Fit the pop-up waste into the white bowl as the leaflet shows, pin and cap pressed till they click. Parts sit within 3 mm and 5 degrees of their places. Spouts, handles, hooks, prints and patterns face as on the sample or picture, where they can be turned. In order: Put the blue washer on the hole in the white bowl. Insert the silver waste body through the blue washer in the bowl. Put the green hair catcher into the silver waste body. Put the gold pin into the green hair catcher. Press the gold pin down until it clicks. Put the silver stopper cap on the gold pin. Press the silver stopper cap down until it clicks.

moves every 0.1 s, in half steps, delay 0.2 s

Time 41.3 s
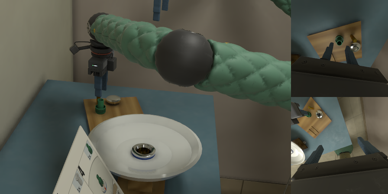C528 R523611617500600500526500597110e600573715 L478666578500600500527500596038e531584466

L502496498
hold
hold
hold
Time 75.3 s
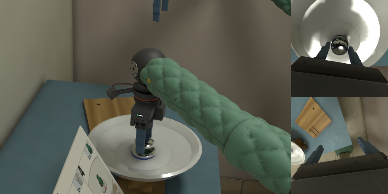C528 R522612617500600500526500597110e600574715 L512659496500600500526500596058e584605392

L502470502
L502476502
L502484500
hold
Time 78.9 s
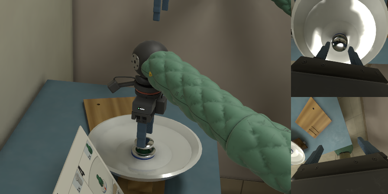C528 R523611617500600500526500597110e600574715 L512654496500600500527500596059e584605392

L502514500
L502514500
L504510502
L504504502
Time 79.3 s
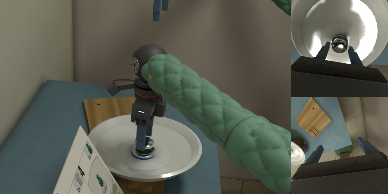C528 R523612617500600500526500597110e600574715 L512657496500600500527500596059e584606392

hold
hold
L502496502500500500460
L502498502500500500460
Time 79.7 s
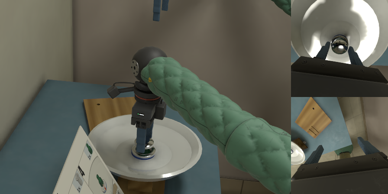C528 R523612617500600500526500597110e600574715 L512658496500600500527500596059e584606392

L502498502500500500460
L502498500500500500490
L502494500500500500490e492486510
L502490500500500500490e492486510
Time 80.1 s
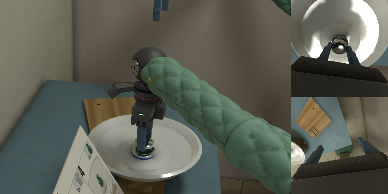C528 R523612617500600500526500597110e600574715 L512658496500600500527500596048e584606392

L502488500e492492508
Le492496506
hold
hold
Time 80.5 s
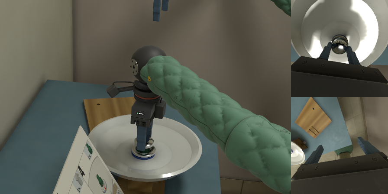C528 R522612617500600500526500597110e600574715 L512657496500600501527499596048e584605392

hold
hold
hold
L504498502
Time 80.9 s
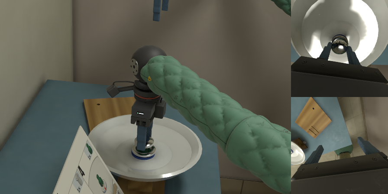C528 R523612617500600500526500597110e600574715 L512657496500600501527499596048e584604392

L504504504
hold
L504498502500500500519
hold
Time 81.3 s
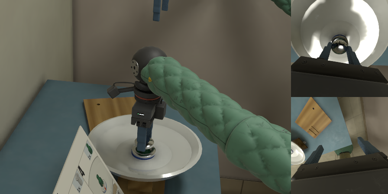C528 R523612617500600500526500597110e600574715 L512658496500600500527500596048e584604392

hold
hold
hold
L502484502
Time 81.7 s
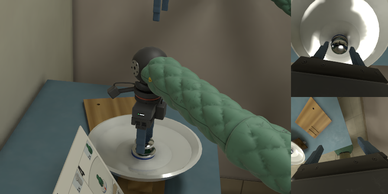C528 R523612617500600500526500597110e600574715 L512658496500600500527500596067e584605392

L502466502
L504442502
L504426500
L502420502
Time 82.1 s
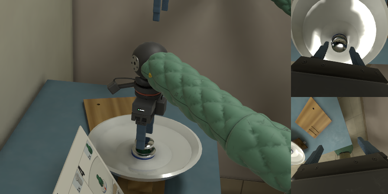C528 R523612617500600500526500597110e600574715 L512652496500600500527500596067e584603392

L502426500e492470514
L502442502
L504460502
hold
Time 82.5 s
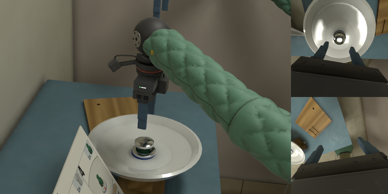C528 R523612617500600500526500597110e600574715 L512638496500600501527499596067e584599393

L502492500
L502496500
hold
hold
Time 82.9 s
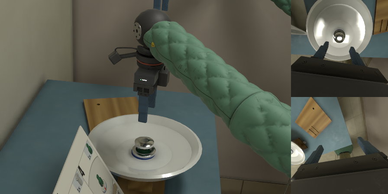C528 R522612617500600500526500597110e600574715 L512636496500600500527500596067e584598393

hold
L504496504
hold
hold
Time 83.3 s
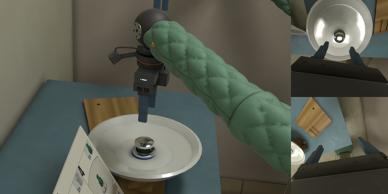C528 R523612617500600500526500597110e600574715 L512636496500600500527500596067e584598393

hold
hold
hold
hold
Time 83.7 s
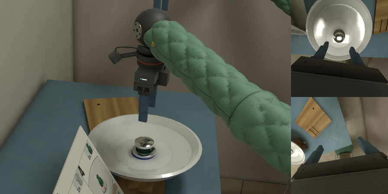C528 R523612617500600500526500597110e600574715 L512636496500600500527500596067e584598393

hold
hold
hold
hold
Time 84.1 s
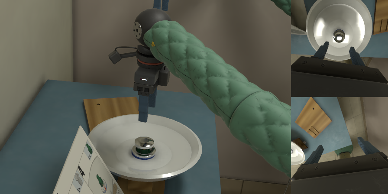C528 R523612617500600500526500597110e600574715 L512636496500600500527500596067e584598393

hold
hold
hold
hold
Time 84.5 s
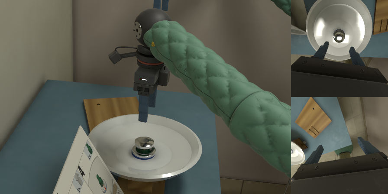C528 R523612617500600500526500597110e600574715 L512636496500600500527500596067e584598393

hold
hold
hold
hold
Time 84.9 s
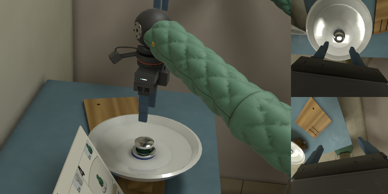C528 R523612617500600500526500597110e600574715 L512636496500600500527500596067e584598393

done
